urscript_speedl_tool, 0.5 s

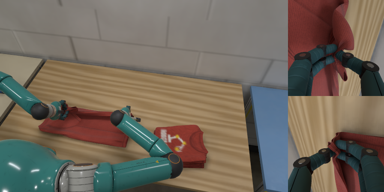R -88 1005 732, 11 77 63, -16 64 -76, 0, tips 0 -7 143, 12 7 144, -12 6 144. L -418 969 740, 11 78 62, 15 -63 76, 0, tips 0 6 142, 12 -6 144, -12 -7 144. Base. Camera 1049, 0 76 65, 100 1 0

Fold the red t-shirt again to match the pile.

speedl(in_tool([0.000, 0.011, 0.003, 0.18, 0.00, 0.00]), a=5) # right
rq_move(255) # right
set_thumb([0.000, 0.000, 0.000]) # right
set_index([0.000, -0.003, 0.000]) # right
set_middle([0.000, 0.000, 0.000]) # right
speedl(in_tool([-0.001, -0.053, 0.020, -0.20, 0.00, 0.00]), a=5) # left
rq_move(255) # left
set_thumb([0.000, 0.000, 0.000]) # left
set_index([0.000, 0.000, 0.000]) # left
set_middle([0.000, 0.000, 0.000]) # left
set_base([0.000, 0.000, 0.000])
